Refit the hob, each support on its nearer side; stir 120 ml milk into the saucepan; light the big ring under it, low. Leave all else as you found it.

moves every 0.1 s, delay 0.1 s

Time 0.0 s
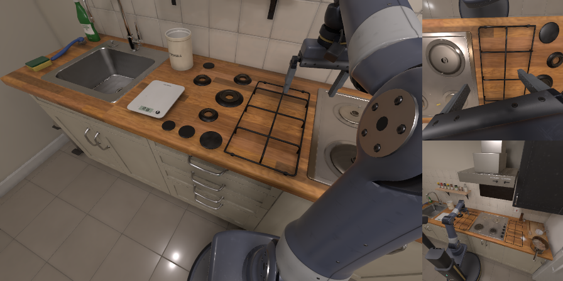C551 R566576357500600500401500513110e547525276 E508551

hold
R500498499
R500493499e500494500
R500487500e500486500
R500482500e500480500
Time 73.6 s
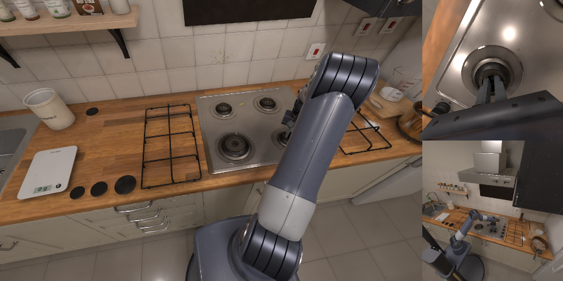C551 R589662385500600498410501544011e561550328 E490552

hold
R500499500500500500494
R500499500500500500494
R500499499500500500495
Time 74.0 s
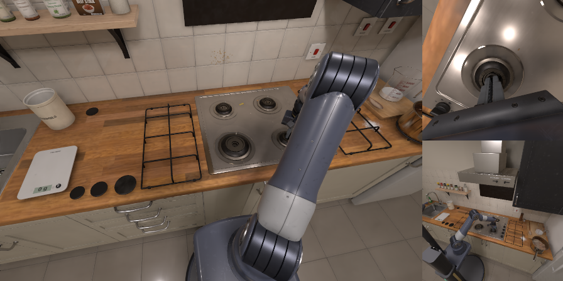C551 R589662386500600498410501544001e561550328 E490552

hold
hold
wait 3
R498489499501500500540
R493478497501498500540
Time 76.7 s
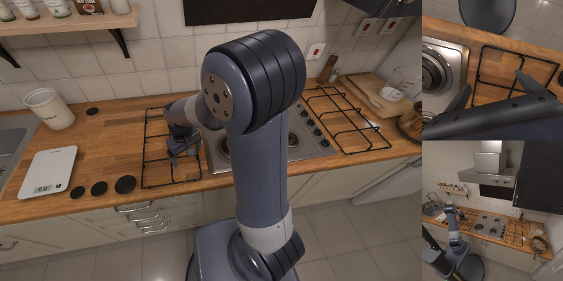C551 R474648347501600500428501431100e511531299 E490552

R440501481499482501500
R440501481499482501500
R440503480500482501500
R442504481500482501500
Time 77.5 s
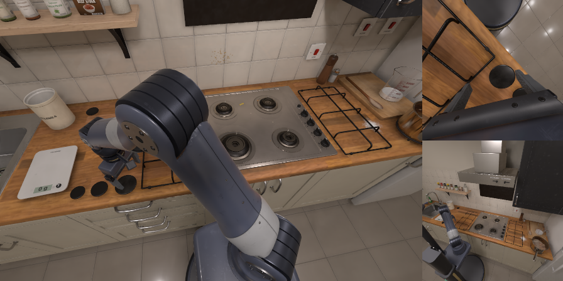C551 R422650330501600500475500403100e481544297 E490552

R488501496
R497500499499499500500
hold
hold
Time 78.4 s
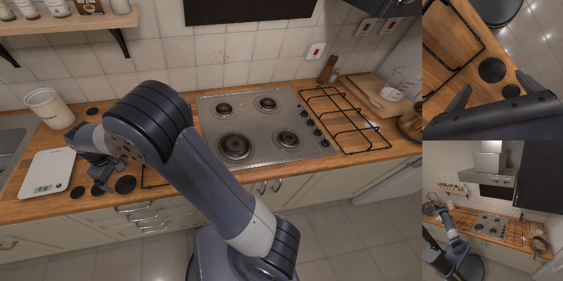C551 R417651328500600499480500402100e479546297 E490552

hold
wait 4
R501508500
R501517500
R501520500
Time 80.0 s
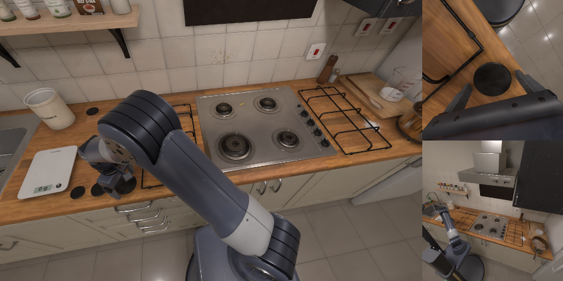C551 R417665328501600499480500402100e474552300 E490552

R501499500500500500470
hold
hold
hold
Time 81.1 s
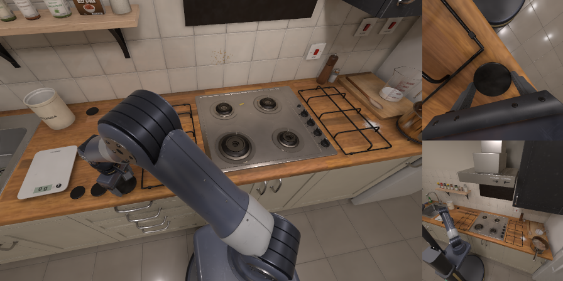C551 R417662329500600500480500402081e476549299 E490552

R509465510500510500500
R515468515499515500500
R524473519500519500500
R536481524500521499500
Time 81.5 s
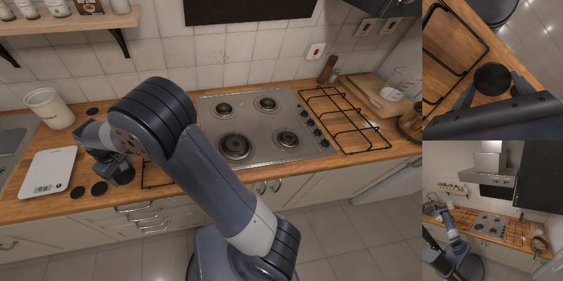C551 R421650333500600500466500406081e482544299 E490552

R545487528500523499500
R550493529500524500500
R552496528500524500500
R553498528500523500500
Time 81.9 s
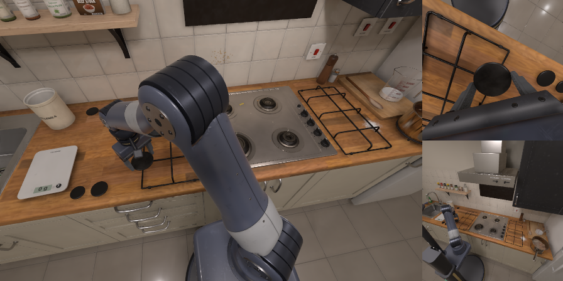C551 R442644346500600499432500426081e496537303 E490552

R552499529500523500500
R551500528500522499500
R553500528500522499500
R554501528500523500500
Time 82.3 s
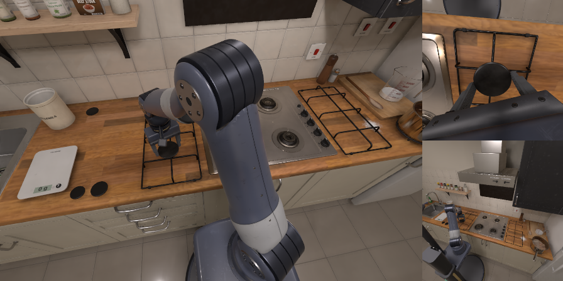C551 R465645359500600499411499454081e507535307 E490552

R551501527501522500500
R545500524501519499500
R537500519500515499500
R528500514500512500500
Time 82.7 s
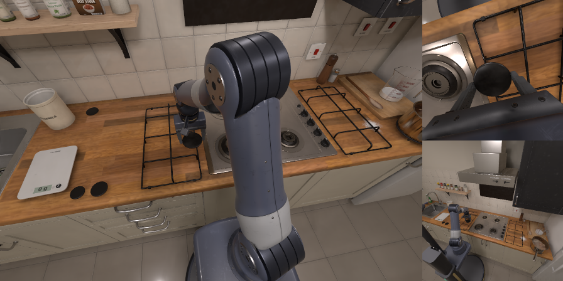C551 R485645370500600499401500484081e514535311 E490552

R519500509500508500500
R510499504
R503499501500501500500
hold
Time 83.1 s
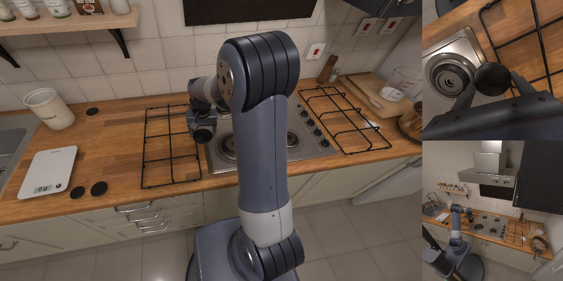C551 R492646373500600499400500494081e516535313 E490552

hold
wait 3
R500499499
hold
hold
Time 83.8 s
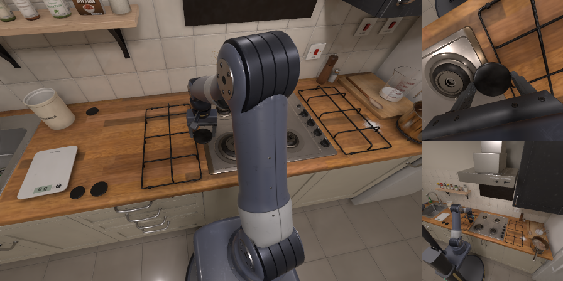C551 R492646373500600499400499495081e516535313 E490552

R501499499
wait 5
R511502500
R524505501
R537507501
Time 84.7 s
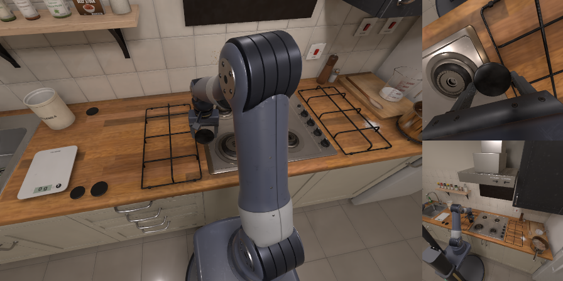C551 R497647374499600499400499495081e518535313 E490552

R546509502
R551511502
R550511503
R543511502
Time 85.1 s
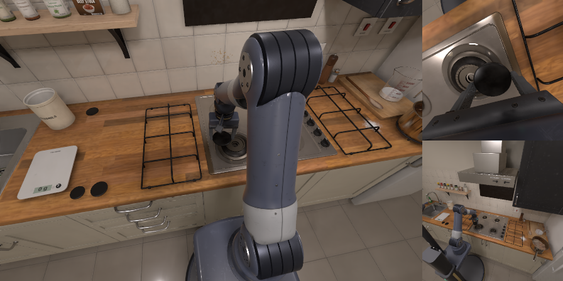C551 R517652375499600499400499495081e526535316 E490552

R534510501
R520512500
R509513500
R503509500
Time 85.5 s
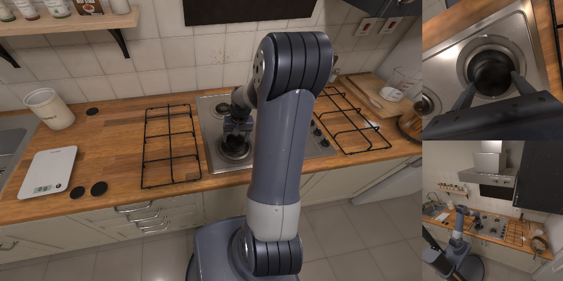C551 R527658376499600499400499495081e530537319 E490552

hold
hold
hold
R500502499
R500505499
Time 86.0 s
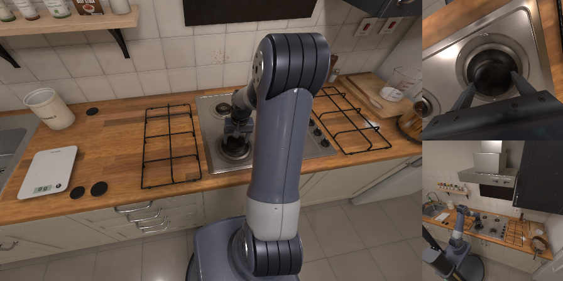C551 R527658376499600499400499495081e530538320 E490552

R500504499
hold
hold
R500500500500500500516
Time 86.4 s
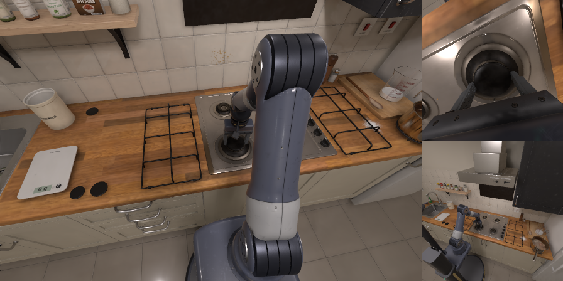C551 R527660375499600499400499495081e530538321 E490552

R500499500
hold
hold
hold
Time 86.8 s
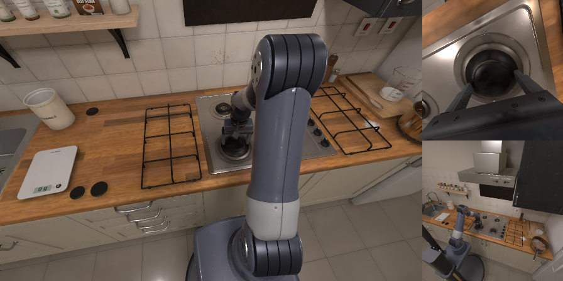C551 R527660376499600499400499495097e530539321 E490552

hold
R499489499500500500473
R495480497500499500500
R478480491501494500500
R459485484500490500500
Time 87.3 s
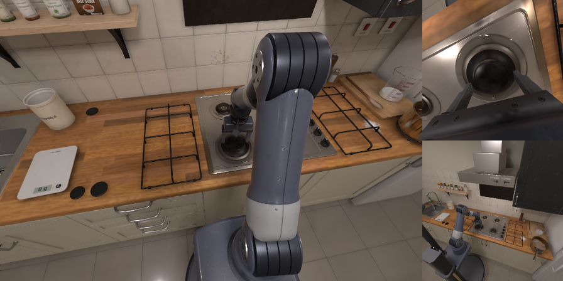C551 R524655375500600499400499493083e528535316 E490552

R448489481500489500500
R444491479500488500500
R443492478500487500500
R444493479500487501500
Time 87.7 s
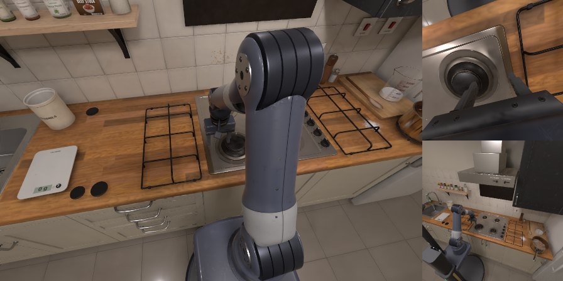C551 R502650366500600499403500475070e519533309 E490552

R443496479500487501500
R442497478500487501500
R443498478499487500500
R443499479499487500500
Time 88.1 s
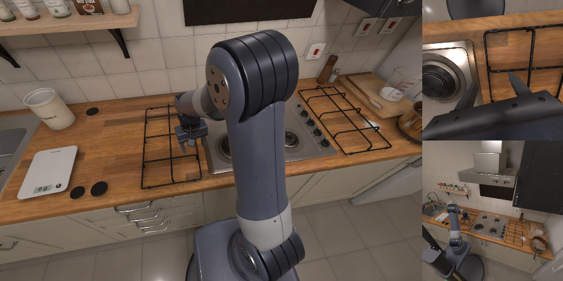C551 R477648357500600500410500456070e509533305 E490552

R442500479500487501500
R444501479500487501500
R443500479500487501500
R443500479500487501500
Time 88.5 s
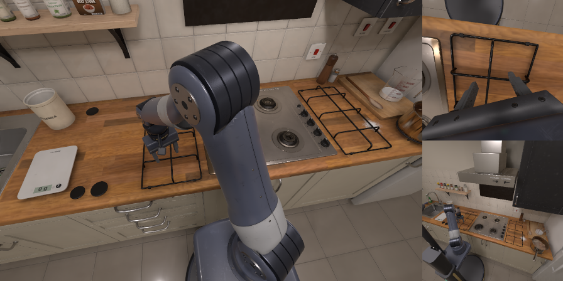C551 R452648348501600500421501439070e496537303 E490552

R444501479500487501500
R445502479500487501500
R444501478500487501500
R445501479500487501500
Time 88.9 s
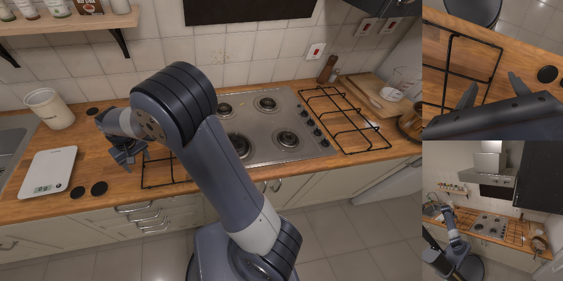C551 R426649339501600500435500424070e483545301 E490552

R445502480500487501500
R443502479499487500500
R444502479500487500500
R446502479500487501500
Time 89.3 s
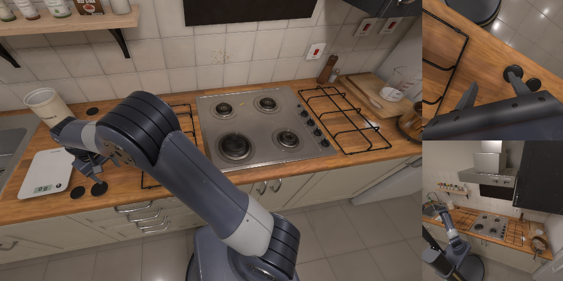C551 R404650331501600500449500414070e472553299 E490552

R450502481500488501500
R455502483500490501500
R466501487500492501500
R478500491500495501500
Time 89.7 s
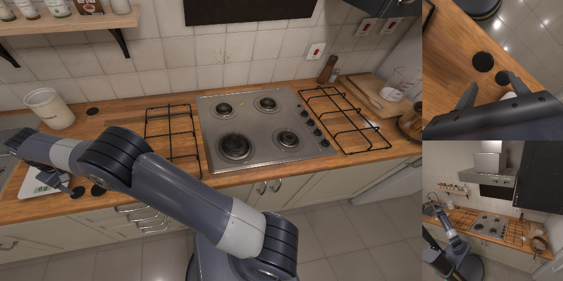C551 R380651322501600500466500406070e456573296 E490552

R489499495500498501500
hold
hold
hold
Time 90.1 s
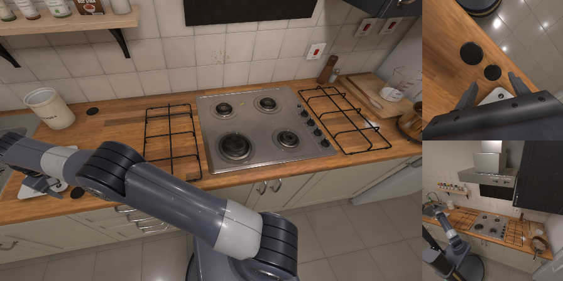C551 R375651320500600500470500405070e454577295 E490552

hold
hold
R501499501
hold
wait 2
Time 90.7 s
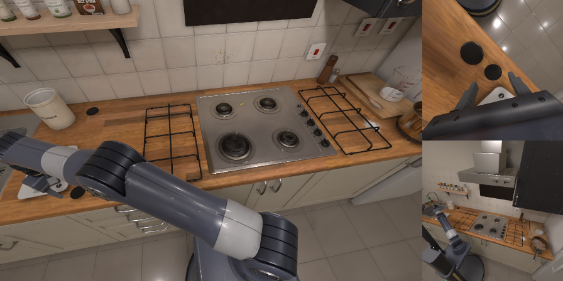C551 R375651320500600500469500405070e454577295 E490552

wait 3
R500507500
R499515500
R499519500
R499517499
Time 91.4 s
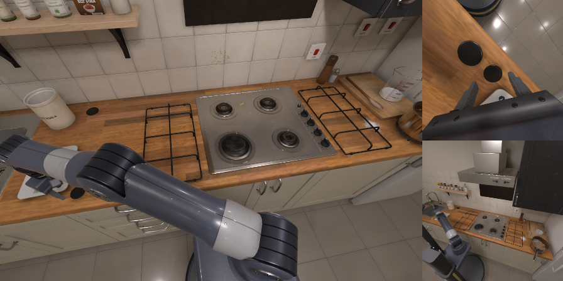C551 R374657320500600500469500405070e453580296 E490552

R500515499
R501512500
R501511500
R501510500
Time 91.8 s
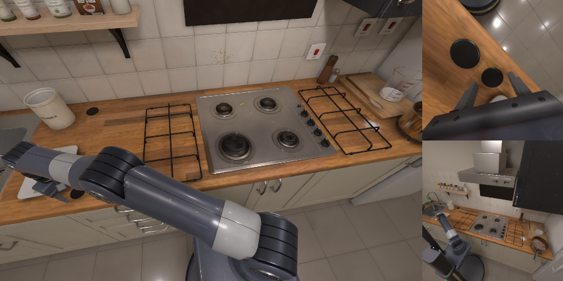C551 R374663320500600500469500405070e452583296 E490552

R501506499
R502502499
hold
R501499500
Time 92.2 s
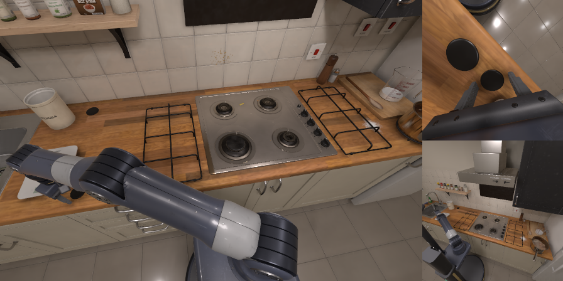C551 R374665320500600500469500405070e452583296 E490552

R501499500500499500471
hold
R501499500500500500500
hold
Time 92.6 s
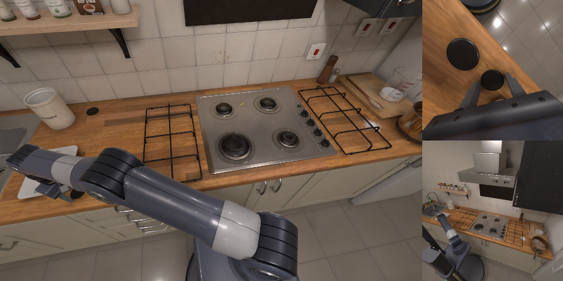C551 R374665320500600500470500405052e451583296 E490552

hold
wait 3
R501488499
R504478501500501500500
R519476507500505500500
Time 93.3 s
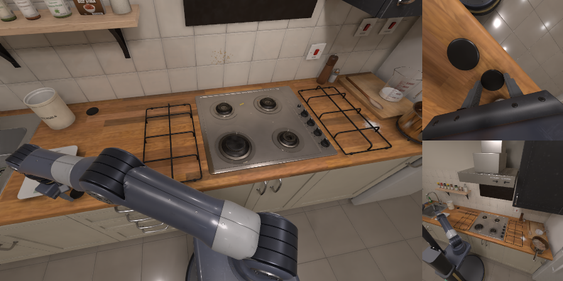C551 R374662320500600500470500405050e452581296 E490552

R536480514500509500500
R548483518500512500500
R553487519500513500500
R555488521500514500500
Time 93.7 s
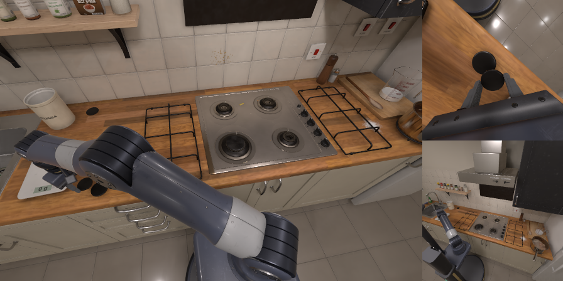C551 R390654327500600500456500410050e465561298 E490552

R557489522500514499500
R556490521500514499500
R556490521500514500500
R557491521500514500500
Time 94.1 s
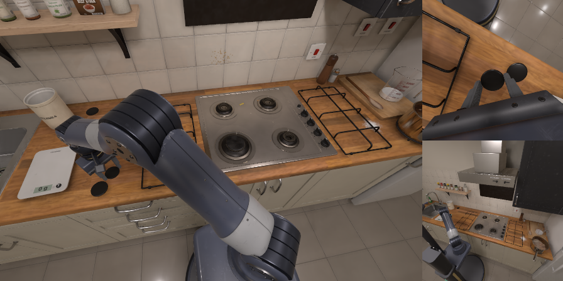C551 R415650336500600500438500422050e480547301 E490552

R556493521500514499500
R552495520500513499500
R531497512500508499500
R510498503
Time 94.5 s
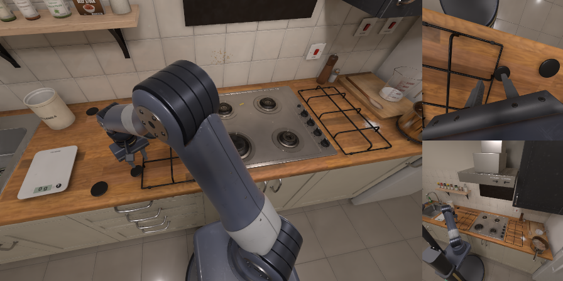C551 R437647345500600499424500435041e491540303 E490552

hold
R501499500500500500529
R500500500500497500500
R498500499499493500500
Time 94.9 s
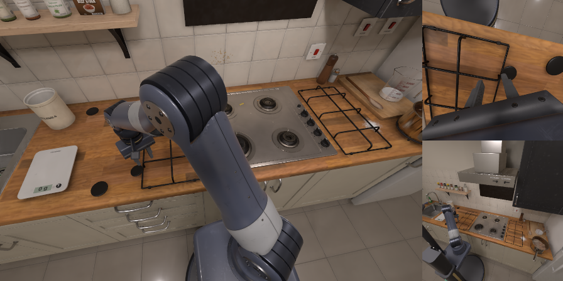C551 R438647345500600499423500436047e491540303 E490552

R495500497499488499500
R493501497499484498500
R490501497498479497500
R487502497498474497500
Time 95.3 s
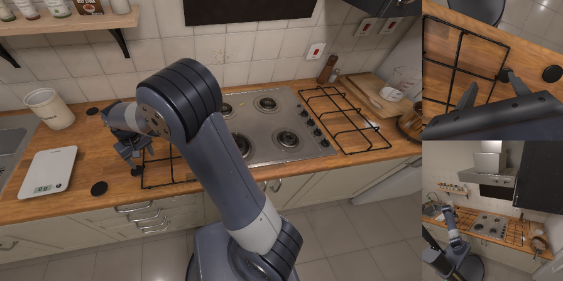C551 R435648344503600498438500422070e488543304 E490552

R486502496498471497500
R486502496498470496500
R486501497499471496500
R487502497500472496500
